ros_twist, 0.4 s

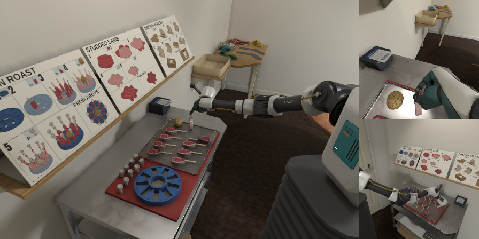R 359 -796 126, 52 -10 -85, -50 -84 -21, 0, tips 15 36 124, 16 54 125, 7 43 69, -10 40 61, -21 39 56. Base. Camera 593 443 884, -11 -83 -54, -99 11 3

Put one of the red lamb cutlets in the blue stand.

twist: {linear: {x: 0.007, y: 0.010, z: 0.111}, angular: {x: 0.00, y: 0.00, z: 0.01}}
gripper: {position: 0.000}
thumb: {thumb_x: -0.002, thumb_y: -0.020, thumb_z: 0.007}
index: {index_x: -0.002, index_y: 0.018, index_z: 0.010}
middle: {middle_x: 0.000, middle_y: 0.003, middle_z: -0.006}
ring: {ring_x: 0.000, ring_y: 0.001, ring_z: -0.003}
little: {little_x: -0.001, little_y: 0.002, little_z: -0.005}
cmd_vel: {linear: {x: 0.000, y: 0.000}, angular: {z: 0.000}}
